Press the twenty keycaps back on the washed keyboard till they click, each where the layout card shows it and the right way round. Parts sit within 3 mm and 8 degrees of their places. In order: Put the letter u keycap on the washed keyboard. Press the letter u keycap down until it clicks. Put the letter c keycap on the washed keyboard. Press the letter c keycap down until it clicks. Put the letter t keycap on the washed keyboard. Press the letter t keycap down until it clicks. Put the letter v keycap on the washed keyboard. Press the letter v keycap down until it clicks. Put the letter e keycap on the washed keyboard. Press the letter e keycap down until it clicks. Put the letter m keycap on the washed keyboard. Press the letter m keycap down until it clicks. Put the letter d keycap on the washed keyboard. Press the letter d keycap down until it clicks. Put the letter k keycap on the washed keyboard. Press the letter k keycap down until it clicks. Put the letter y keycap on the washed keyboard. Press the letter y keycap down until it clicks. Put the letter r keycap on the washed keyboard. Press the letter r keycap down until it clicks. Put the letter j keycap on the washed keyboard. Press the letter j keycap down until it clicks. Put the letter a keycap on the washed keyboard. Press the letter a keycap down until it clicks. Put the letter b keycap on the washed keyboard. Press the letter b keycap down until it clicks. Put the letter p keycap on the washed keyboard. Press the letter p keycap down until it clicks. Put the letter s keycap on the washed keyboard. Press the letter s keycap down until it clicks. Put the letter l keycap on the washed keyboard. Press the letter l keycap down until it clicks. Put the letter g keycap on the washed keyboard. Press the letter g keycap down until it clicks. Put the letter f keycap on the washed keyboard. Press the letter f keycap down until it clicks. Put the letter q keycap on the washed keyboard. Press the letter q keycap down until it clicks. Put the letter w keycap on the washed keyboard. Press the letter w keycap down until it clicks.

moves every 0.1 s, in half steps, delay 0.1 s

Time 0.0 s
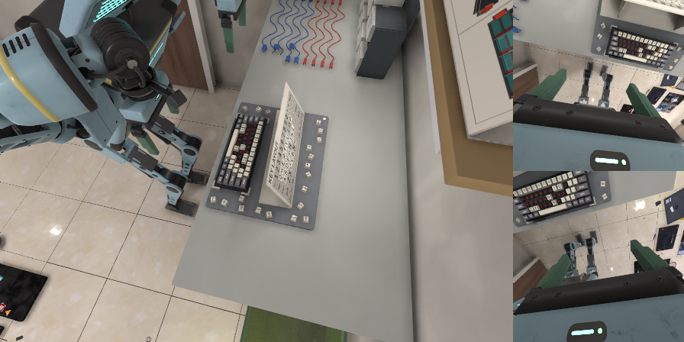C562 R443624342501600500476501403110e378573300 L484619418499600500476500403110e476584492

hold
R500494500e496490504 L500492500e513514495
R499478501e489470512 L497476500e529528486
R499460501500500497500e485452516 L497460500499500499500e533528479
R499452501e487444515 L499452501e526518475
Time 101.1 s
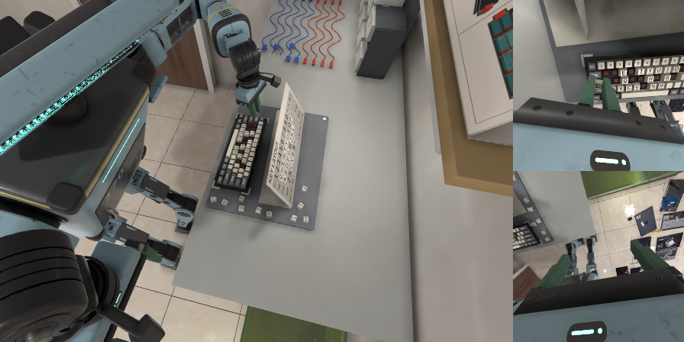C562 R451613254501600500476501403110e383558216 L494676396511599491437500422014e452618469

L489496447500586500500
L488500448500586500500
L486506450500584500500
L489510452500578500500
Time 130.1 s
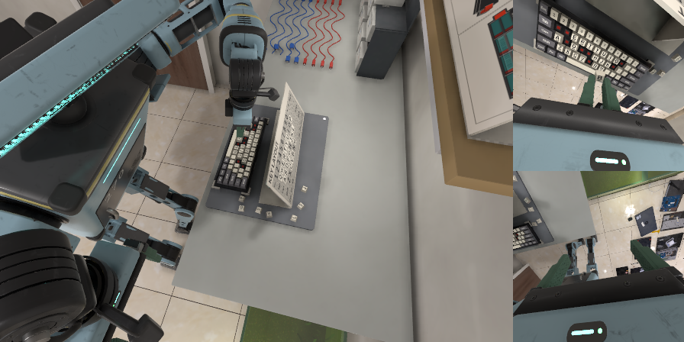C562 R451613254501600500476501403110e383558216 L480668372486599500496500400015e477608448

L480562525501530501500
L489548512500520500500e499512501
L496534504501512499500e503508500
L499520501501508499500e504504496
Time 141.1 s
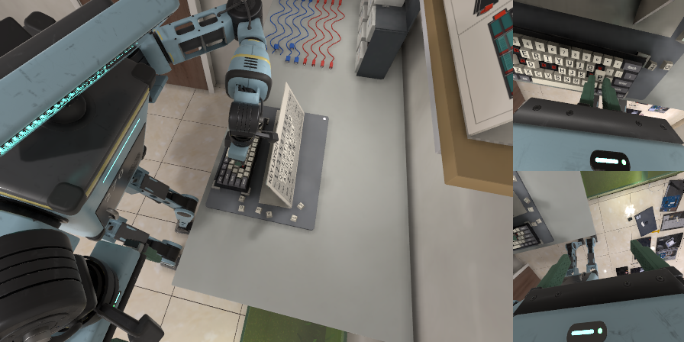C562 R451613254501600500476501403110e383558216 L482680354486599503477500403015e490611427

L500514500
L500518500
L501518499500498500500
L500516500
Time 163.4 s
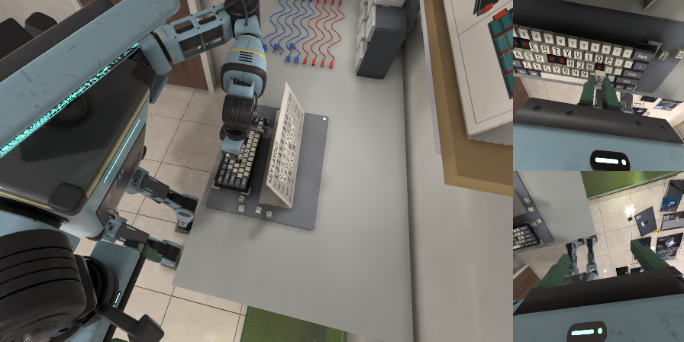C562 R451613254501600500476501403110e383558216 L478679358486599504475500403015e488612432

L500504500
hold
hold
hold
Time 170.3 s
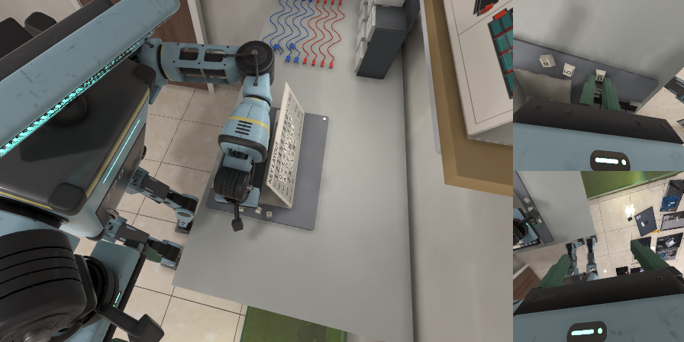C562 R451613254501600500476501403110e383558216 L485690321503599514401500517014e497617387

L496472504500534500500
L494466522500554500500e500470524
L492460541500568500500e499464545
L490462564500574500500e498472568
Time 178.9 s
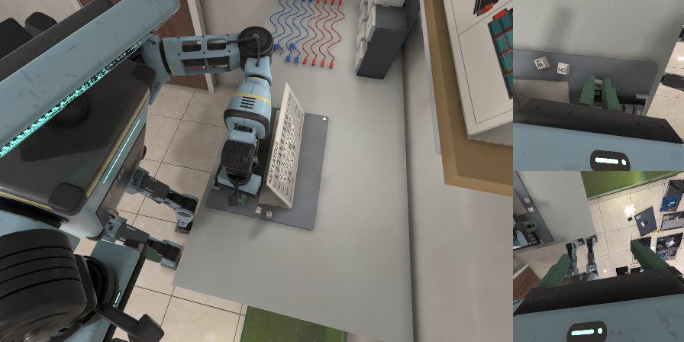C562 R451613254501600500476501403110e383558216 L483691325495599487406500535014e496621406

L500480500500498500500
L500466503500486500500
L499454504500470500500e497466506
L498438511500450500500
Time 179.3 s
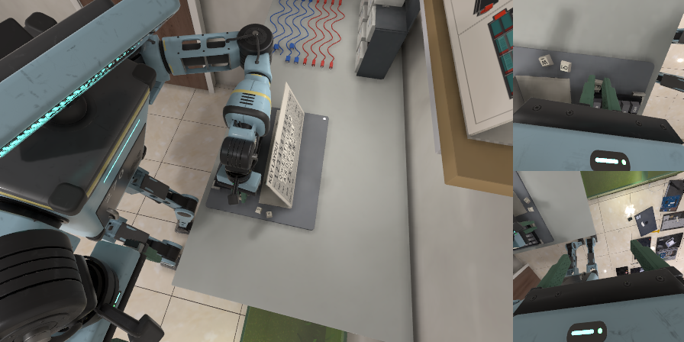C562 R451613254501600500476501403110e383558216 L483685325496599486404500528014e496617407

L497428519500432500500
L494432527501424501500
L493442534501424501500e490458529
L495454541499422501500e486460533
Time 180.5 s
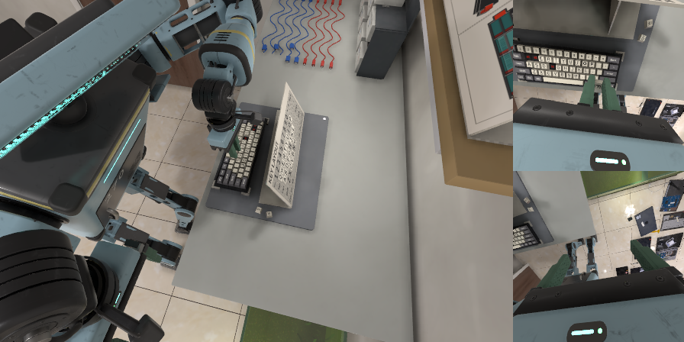C562 R451613254501600500476501403110e383558216 L481662353513599498482500402014e486600431

L507512566500422500500
L510518566500422500500
L512524565500422500500e473512548
L511530562500424500500
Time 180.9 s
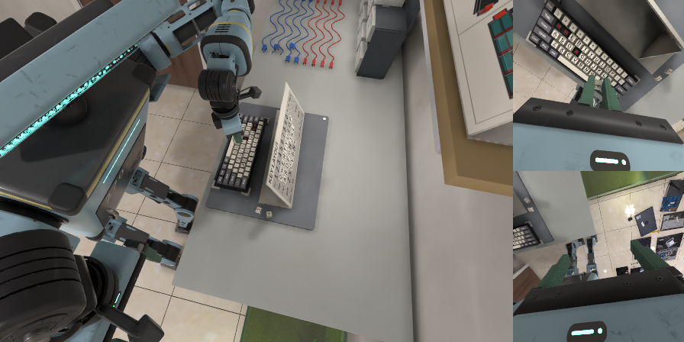C562 R451613254501600500476501403110e383558216 L483665367512599505539500408014e481603442

L513534557500422500500
L512538552500424500500
L512538543500430500500
L508536529500440500500
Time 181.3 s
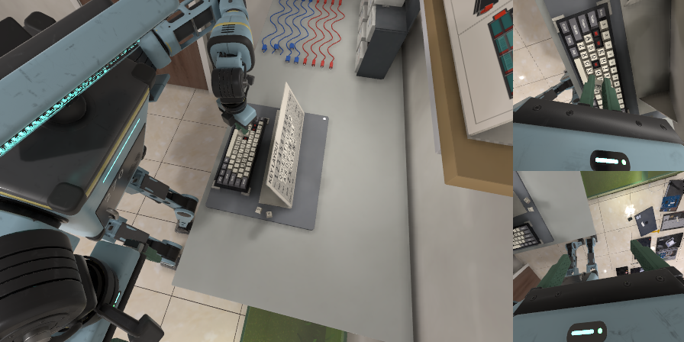C562 R451613254501600500476501403110e383558216 L485673379507599511582500443014e476609450

L505532518500452500500e495510509
L502524510500468500500
L502516504499478499500
L501510501500486500500
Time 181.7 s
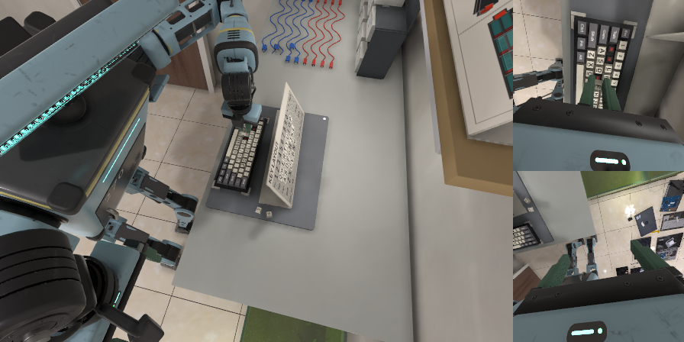C562 R451613254501600500476501403110e383558216 L486679383503599513596501472014e475611451

L501506501500492500500
hold
hold
hold
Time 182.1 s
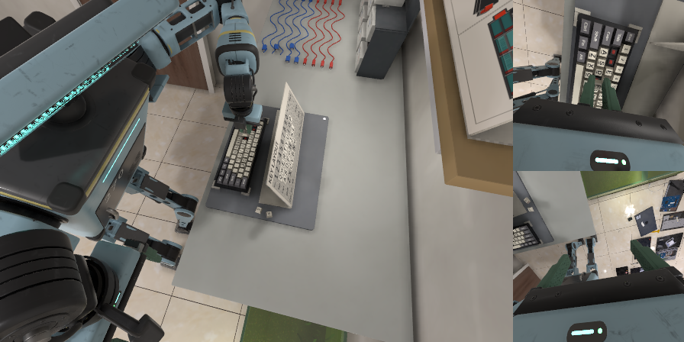C562 R451613254501600500476501403110e383558216 L486680383503599513597500477014e475612451

L499508499501498499500
L499514499
L500518500
L500518500500498500500
L500516500
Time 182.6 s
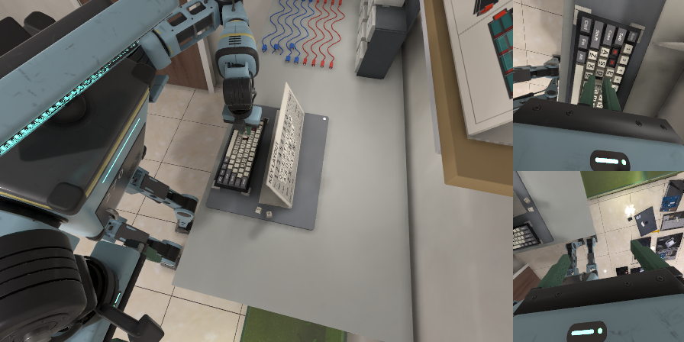C562 R451613254501600500476501403110e383558216 L486683383503599514598500478014e476613450

L500512500
hold
L500502500500500500510
L500502500500500500507
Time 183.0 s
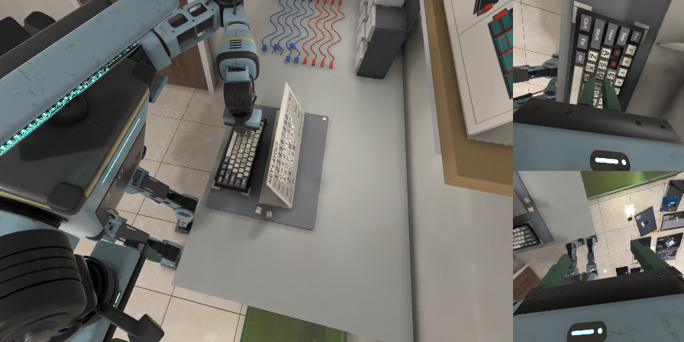C562 R451613254501600500476501403110e383558216 L486685383503599514598500479014e476614450

hold
L500500500
L500498500
L500492500
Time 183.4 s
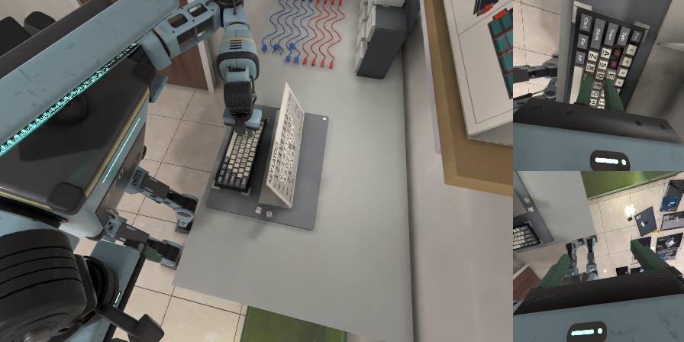C562 R451613254501600500476501403110e383558216 L486685383503599514598500479021e476614450

L500488500
L500490500
hold
hold
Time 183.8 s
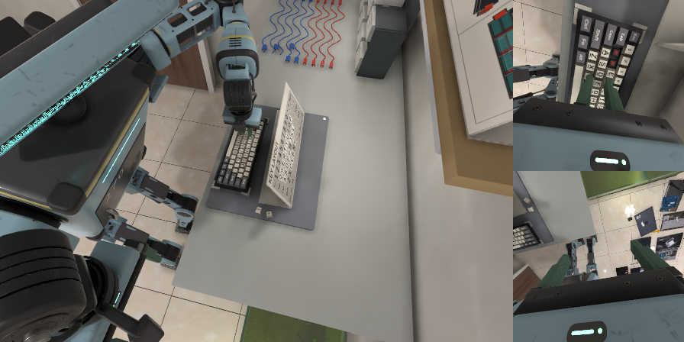C562 R451613254501600500476501403110e383558216 L486683383503599514598500479021e476613450

hold
L500500500500500500479
hold
hold
hold
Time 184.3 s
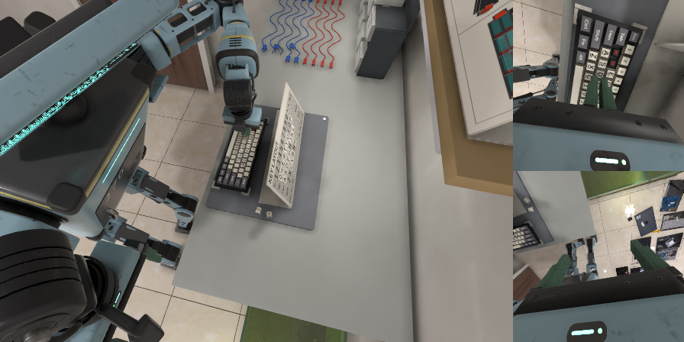C562 R451613254501600500476501403110e383558216 L486683383503599514598500479000e476613450

L500504500
L500512500
L501516501
L500516500
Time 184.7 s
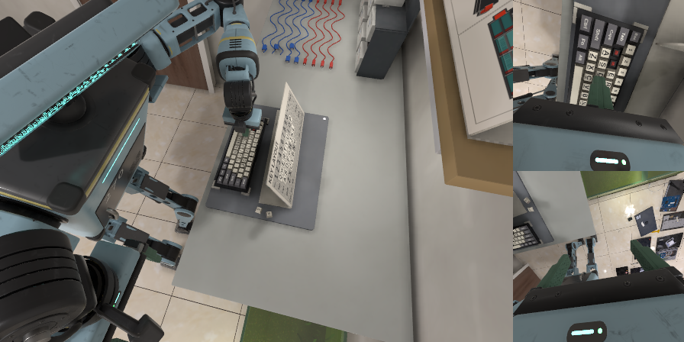C562 R451613254501600500476501403110e383558216 L486685383503599514598500479000e476614450

L500516500
L500520503
L500520503
hold
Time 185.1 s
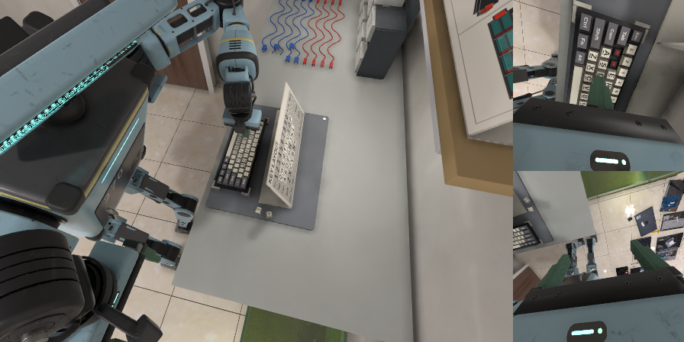C562 R451613254501600500476501403110e383558216 L486685383504599514598499479000e476615450

hold
hold
L499504501
L499490499500502500500
L498476496499516501500e497482503
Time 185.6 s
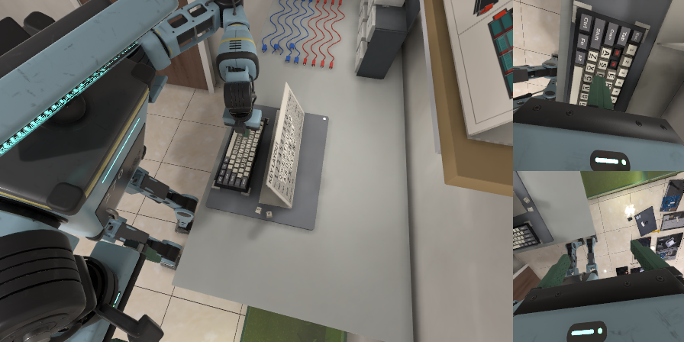C562 R451613254501600500476501403110e383558216 L486685383503599514598500478000e476614450

L500462492496534502522
L499450477494554503500
L501442463494570503500
L499444450493576505500
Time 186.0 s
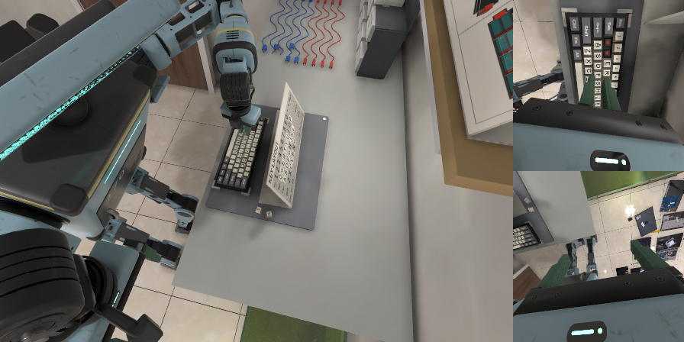C562 R451613254501600500476501403110e383559217 L486675379506600508583500445022e476610450

L499446442493578507500e520470469
L498450434495576509500e529468453
L498454428496576507500e533470446
L498460425498576509500e537480436
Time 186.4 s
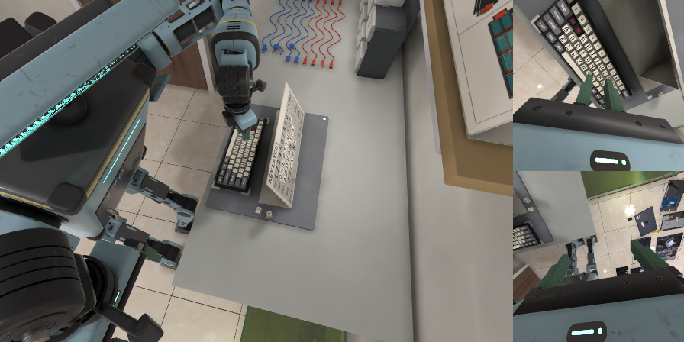C562 R451613254501600500476500403110e383558217 L486664365503600501540500408022e481603441

L499460424498576509500e535480432
L499464421499576510500
L500468419499576510500
L502476418502574510500
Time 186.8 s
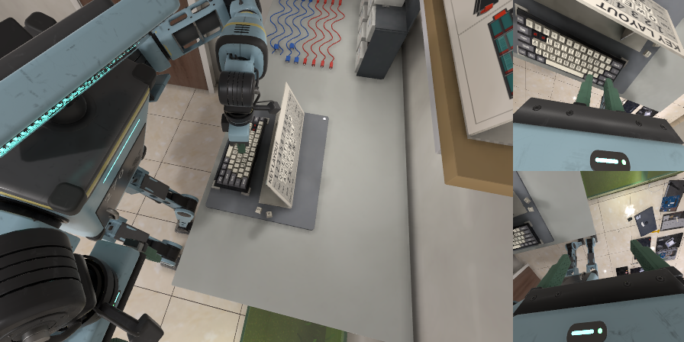C562 R451613254501600500476500403110e383558217 L486656348496600500484500401022e489600424

L503480419503574508500
L505486420505576507500e522498401
L509492425505576507500e515500403
L512502427507578507500e511506405
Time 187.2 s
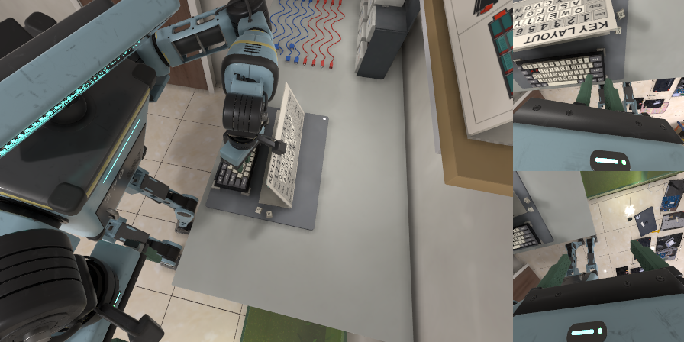C562 R451613254501600500476500403110e383558217 L487652331491599507433500425022e494600403

L514514434509578505500e507510409
L517526443507578504500
L520544454509578502500
L524562468510576501500
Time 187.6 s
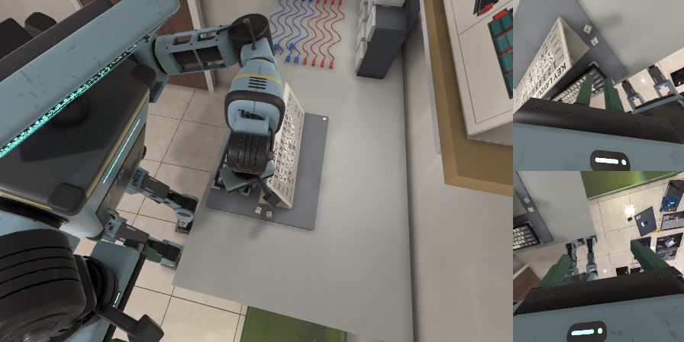C562 R451613254501600500476501403110e383558217 L491658318495598518404499474022e495604385

L526578480508574500500
L522588496507564498500e502538480
L519590506507554498500e502536491
L515572511504538498500e503530500
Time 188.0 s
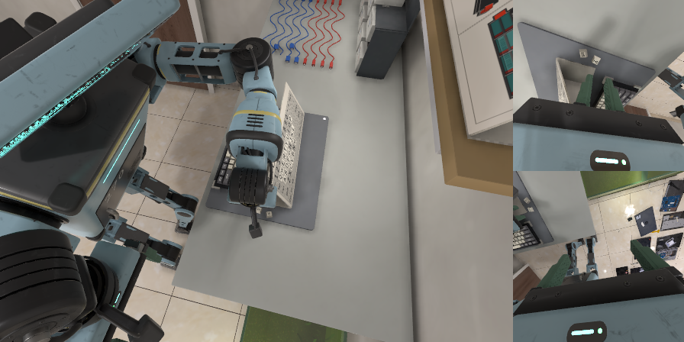C562 R451613254501600500476501403110e383558216 L496676316505597524402499522022e495612379

L509554511501524499500
L505532507501512499500
L502516504500506500500
L501506501
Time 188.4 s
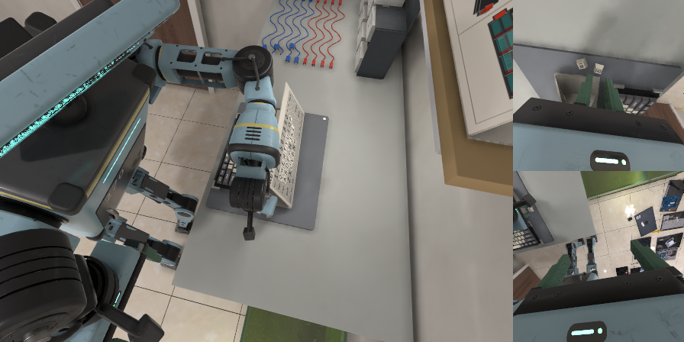C562 R451613254501600500476501403110e383558216 L497684318508597524406499534022e496616380

hold
hold
hold
L501508501501502499500
L503518503501504499500
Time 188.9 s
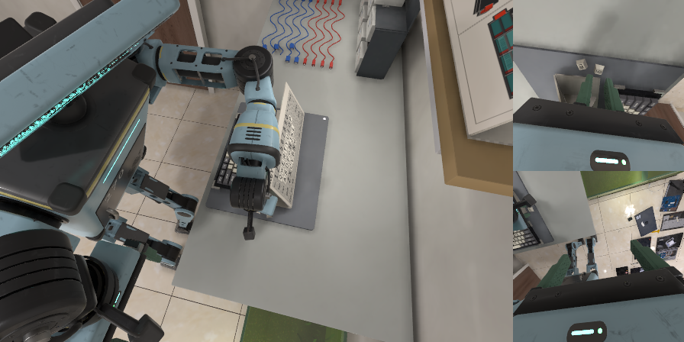C562 R451613254501600500476501403110e383558216 L497685318509597524406500534022e496617380

L503522503
L504520504500502500500
L503518506
L502514504
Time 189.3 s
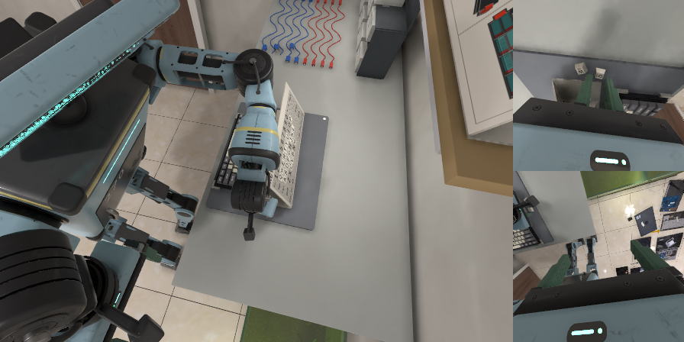C562 R451613254501600500476501403110e383558216 L498689319509597525407500536022e496619380

L501508501
L500504500500500500487
hold
hold
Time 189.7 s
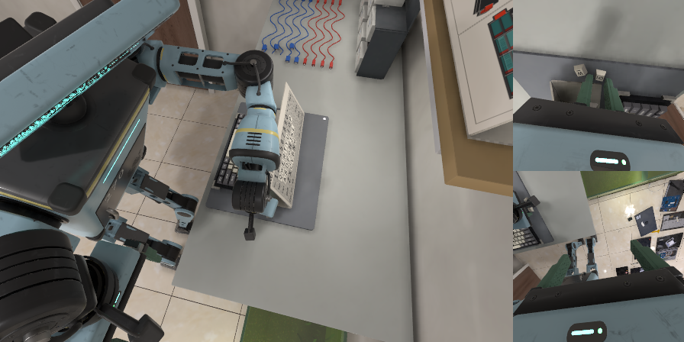C562 R451613254501600500476501403110e383558216 L498690319509597525407500536014e496620380

hold
hold
L500492497
L497480494500498500500
L494462492500490500500
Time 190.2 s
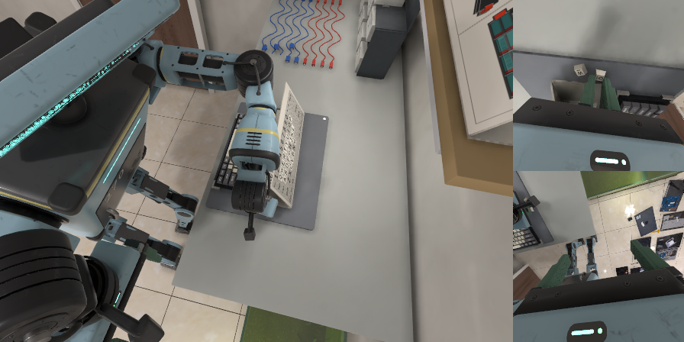C562 R451613254501600500476501403110e383558216 L498688319509597524406500535014e496619380

L492444490500478500500
L488418486500460500500e495456490
L481398488500444500500e492442488
L477390498500436500500
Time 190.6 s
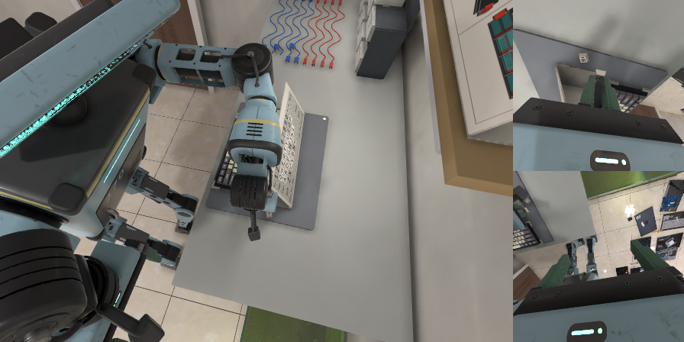C562 R451613254501600500476501403110e383558216 L495672316503597526400500508014e495610378

L474398511500432500500e492436515
Re501504499 L474414528501430501500e492432533
L477424544499426501500e494444554
L479440559499424501500e497460578
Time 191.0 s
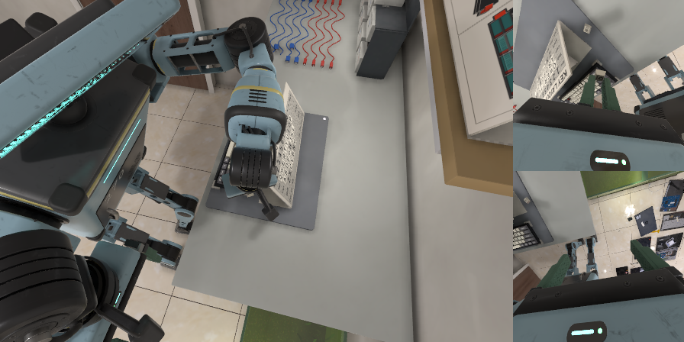C562 R451613254501600500476501403110e383558216 L490652321490597523410501457014e493597385

L482460573500424503500e497476589
L487476583501424501500e492482607
L491492587500424500500e488494611
L494502589500424500500e480500620
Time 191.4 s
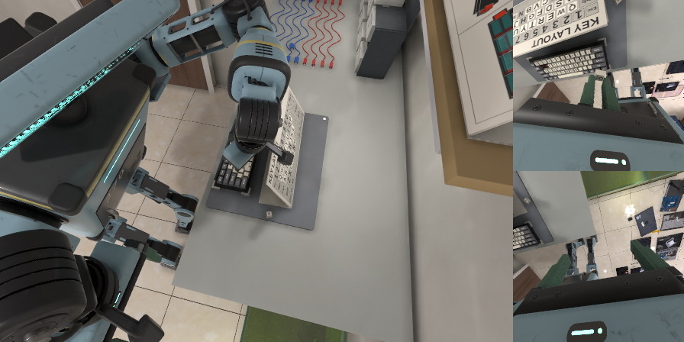C562 R451613254501600500476501403110e383558216 L487646338479597514447501415014e492593407

L497510589499424501500e472504617
L503518589499424501500e467522616
L505524586500426503500
L507530585501426501500
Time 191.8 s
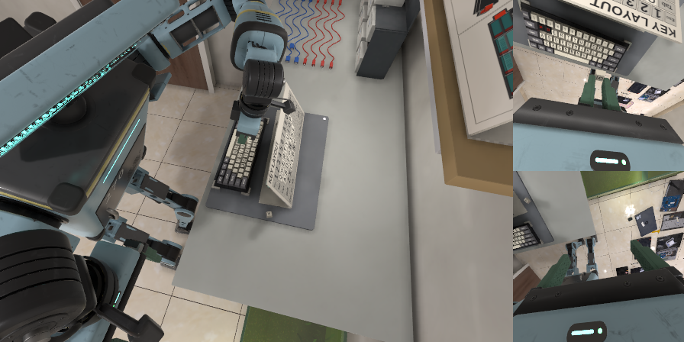C562 R451613254501600500476501403110e383558216 L487650357473596500500500400014e485597432

L510532582500424500500
L511536577500426500500
L514540577500426500500
L515544573500424500500
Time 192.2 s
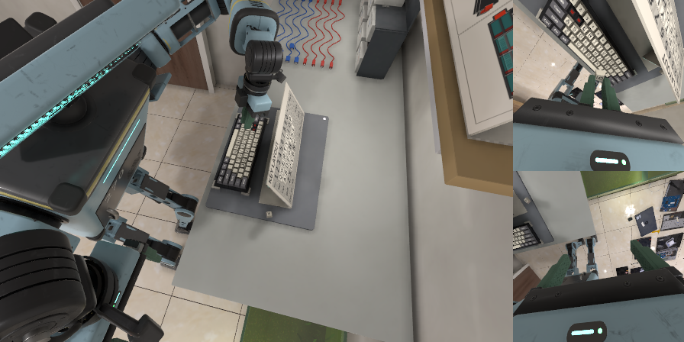C562 R451613254501600500476501403110e383558216 L489657374478596486554500416014e472605453

L516548569500424500500
L517554564501426499500
L515558557501432499500
L513556545500446500500
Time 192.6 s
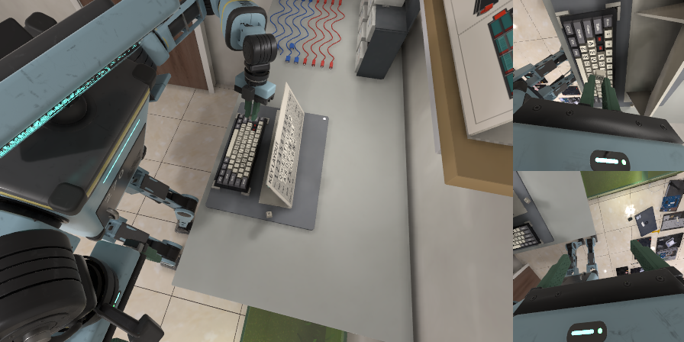C562 R451613254501600500476501403110e383558216 L492669388488597477590500456014e457614466

L509552532500460500500
L507540520500474500500
L503530511500486500500
L502520504
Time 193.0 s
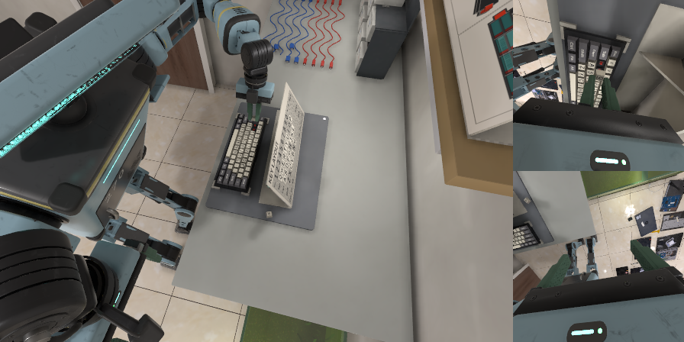C562 R451613254501600500476501403110e383558216 L493678393493596474597501477014e452618469

L501512501
L501506499
hold
hold
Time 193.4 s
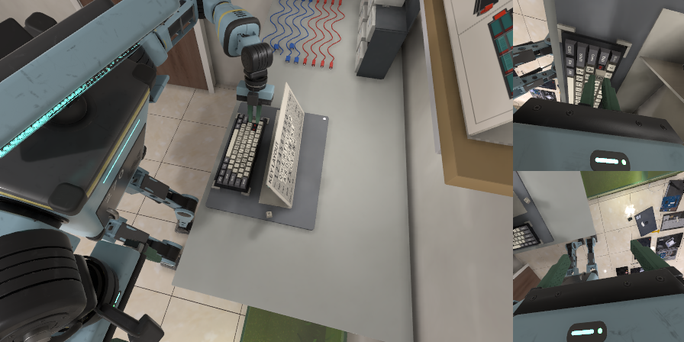C562 R451613254501600500476501403110e383558216 L493680393493596475597500477014e452618469

hold
L499508499
L500514497500500497500e503496500
L500518497
L500516497
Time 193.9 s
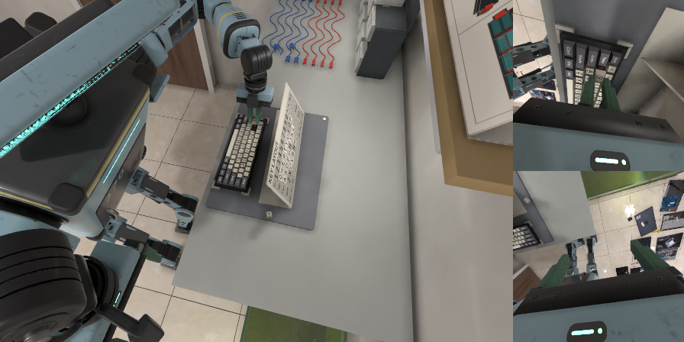C562 R451613254501600500476501403110e383558216 L494682392495597474597499477014e453618469

L499516499
L500512500
hold
L500504500500500500510
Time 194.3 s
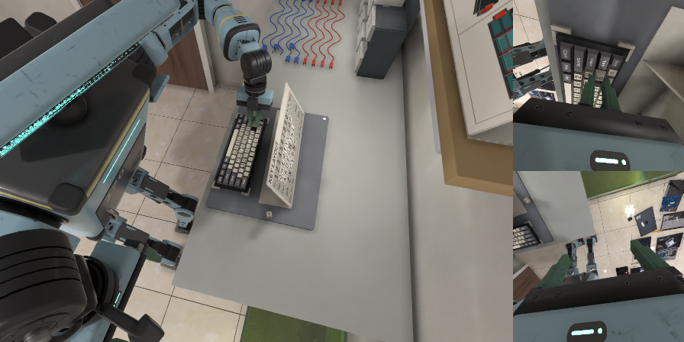C562 R451613254501600500476501403110e383558216 L493685392495597474597499477014e453618468

L500502500501500501507
hold
L500500500500500500500
L500498500
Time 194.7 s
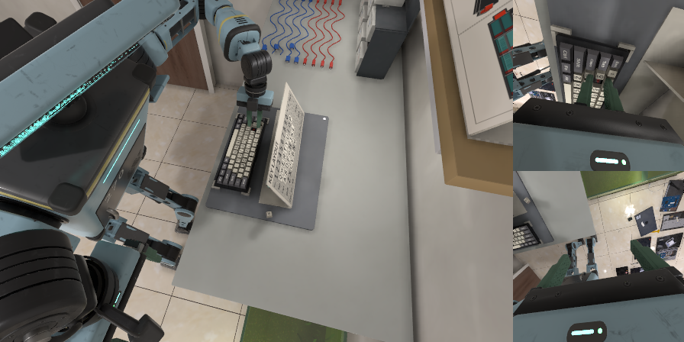C562 R451613254501600500476501403110e383558216 L493685392494597475597500477021e453618468

L500492500
L500488500
L500490500
hold
